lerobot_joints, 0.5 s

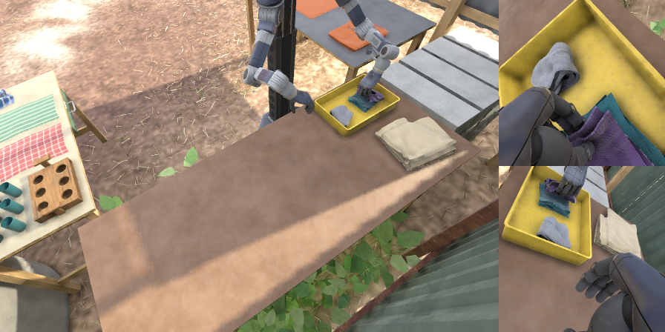R joints 55 51 -41 79 73 -105 -65, 484 -315 1032, 0 0 -100, 33 94 0, 47, tips 15 16 124, 21 78 126, 3 78 126, -13 79 122, -28 80 110. L joints 41 42 -64 77 60 -87 -66, 475 162 881, -1 21 -98, -3 98 21, 4, tips 16 -40 123, 21 -59 125, 4 -59 125, -12 -54 121, -27 -55 109. Torso joints 668. Base. Camera 1167 -921 1959, -50 21 -84, 52 85 -9
{"right_j1.pos": 54.9, "right_j2.pos": 51.2, "right_j3.pos": -41.2, "right_j4.pos": 79.1, "right_j5.pos": 73.1, "right_j6.pos": -104.9, "right_j7.pos": -64.8, "right_grip.pos": 49, "right_thumb_x.pos": 14.5, "right_thumb_y.pos": 15.7, "right_thumb_z.pos": 124.2, "right_index_x.pos": 20.9, "right_index_y.pos": 77.5, "right_index_z.pos": 125.8, "right_middle_x.pos": 3.5, "right_middle_y.pos": 77.8, "right_middle_z.pos": 125.5, "right_ring_x.pos": -12.6, "right_ring_y.pos": 78.8, "right_ring_z.pos": 121.5, "right_little_x.pos": -27.8, "right_little_y.pos": 80.3, "right_little_z.pos": 109.6, "left_j1.pos": 40.7, "left_j2.pos": 41.6, "left_j3.pos": -64.2, "left_j4.pos": 77.1, "left_j5.pos": 59.6, "left_j6.pos": -86.5, "left_j7.pos": -65.9, "left_grip.pos": 4, "left_thumb_x.pos": 15.6, "left_thumb_y.pos": -39.9, "left_thumb_z.pos": 122.7, "left_index_x.pos": 20.8, "left_index_y.pos": -59.1, "left_index_z.pos": 125.1, "left_middle_x.pos": 4.4, "left_middle_y.pos": -58.5, "left_middle_z.pos": 124.8, "left_ring_x.pos": -12.1, "left_ring_y.pos": -53.8, "left_ring_z.pos": 121.3, "left_little_x.pos": -27.3, "left_little_y.pos": -55.4, "left_little_z.pos": 109.3, "t1.pos": 668.2, "forward.pos": 0.0, "left.pos": 0.0, "turn_left.pos": 0.0}

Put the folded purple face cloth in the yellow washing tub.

{"right_j1.pos": 54.9, "right_j2.pos": 51.2, "right_j3.pos": -41.2, "right_j4.pos": 79.1, "right_j5.pos": 73.1, "right_j6.pos": -104.9, "right_j7.pos": -64.8, "right_grip.pos": 49, "right_thumb_x.pos": 14.7, "right_thumb_y.pos": 15.7, "right_thumb_z.pos": 124.2, "right_index_x.pos": 20.9, "right_index_y.pos": 76.9, "right_index_z.pos": 125.8, "right_middle_x.pos": 3.5, "right_middle_y.pos": 77.9, "right_middle_z.pos": 125.5, "right_ring_x.pos": -12.6, "right_ring_y.pos": 78.8, "right_ring_z.pos": 121.6, "right_little_x.pos": -27.7, "right_little_y.pos": 79.8, "right_little_z.pos": 109.5, "left_j1.pos": 39.3, "left_j2.pos": 40.0, "left_j3.pos": -64.4, "left_j4.pos": 75.1, "left_j5.pos": 59.0, "left_j6.pos": -83.8, "left_j7.pos": -66.6, "left_grip.pos": 0, "left_thumb_x.pos": 17.5, "left_thumb_y.pos": -54.8, "left_thumb_z.pos": 116.7, "left_index_x.pos": 20.2, "left_index_y.pos": -48.3, "left_index_z.pos": 121.2, "left_middle_x.pos": 4.2, "left_middle_y.pos": -54.2, "left_middle_z.pos": 122.9, "left_ring_x.pos": -12.0, "left_ring_y.pos": -54.1, "left_ring_z.pos": 122.0, "left_little_x.pos": -27.4, "left_little_y.pos": -55.3, "left_little_z.pos": 109.3, "t1.pos": 668.3, "forward.pos": 0.0, "left.pos": -0.1, "turn_left.pos": 0.0}
